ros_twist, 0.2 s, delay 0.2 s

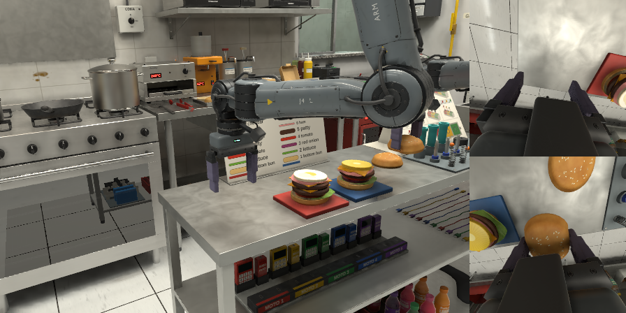R 257 -269 919, 0 0 -100, 0 -100 0, 79. L 284 329 916, 0 0 -100, 1 -100 0, 94. Base. Camera -453 735 1246, 83 -46 -30, -50 -87 -3

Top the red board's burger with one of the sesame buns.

right_twist: {linear: {x: 0.011, y: 0.225, z: 0.005}, angular: {x: 0.00, y: 0.00, z: 0.00}}
right_gripper: {position: 0.078}
left_twist: {linear: {x: 0.000, y: 0.000, z: 0.000}, angular: {x: 0.00, y: 0.00, z: 0.00}}
left_gripper: {position: 0.094}
cmd_vel: {linear: {x: 0.000, y: 0.000}, angular: {z: 0.00}}
